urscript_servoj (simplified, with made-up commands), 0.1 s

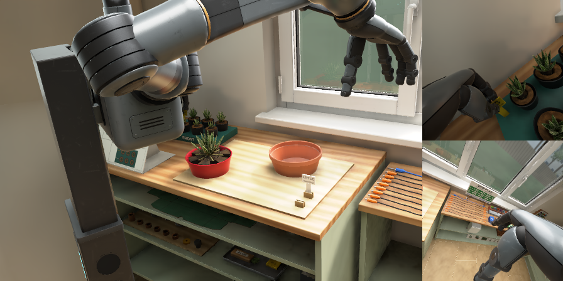R joints 87 146 -72 136 113 -60 12, 382 -448 1290, 0 0 -100, 100 0 0, 96, tips 17 -13 122, 29 106 123, 6 107 125, -18 107 121. L joints 17 68 -20 35 106 -34 -35, 461 778 895, 10 1 -99, -92 -38 -10, 0, tips 16 -38 123, 24 -53 124, 6 -51 125, -14 -43 56. Torso joints 772. Base. Camera -189 -998 1520, 37 84 -39, 89 -44 -10
right: servoj([1.5162, 2.5534, -1.2525, 2.3755, 1.9667, -1.0477, 0.2113])
right: rq_move(0)
right: set_thumb([0.017, -0.013, 0.122])
right: set_index([0.029, 0.106, 0.123])
right: set_middle([0.006, 0.107, 0.125])
right: set_ring([-0.018, 0.107, 0.121])
left: servoj([0.2936, 1.1871, -0.3510, 0.6186, 1.8518, -0.5908, -0.6100])
left: rq_move(255)
left: set_thumb([0.016, -0.038, 0.123])
left: set_index([0.024, -0.053, 0.124])
left: set_middle([0.006, -0.051, 0.125])
left: set_ring([-0.014, -0.043, 0.056])
set_torso([0.772])
set_base([0.000, 0.000, 0.0000])

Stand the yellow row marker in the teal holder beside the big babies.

right: servoj([1.5166, 2.5545, -1.2528, 2.3756, 1.9674, -1.0481, 0.2103])
right: set_index([0.029, 0.106, 0.124])
left: servoj([0.3269, 1.1599, -0.3296, 0.5555, 1.8565, -0.6117, -0.6653])
left: set_thumb([0.019, -0.058, 0.115])
left: set_index([0.023, -0.043, 0.120])
left: set_middle([0.006, -0.042, 0.120])
left: set_ring([-0.013, -0.043, 0.056])
set_base([0.000, 0.000, -0.0002])
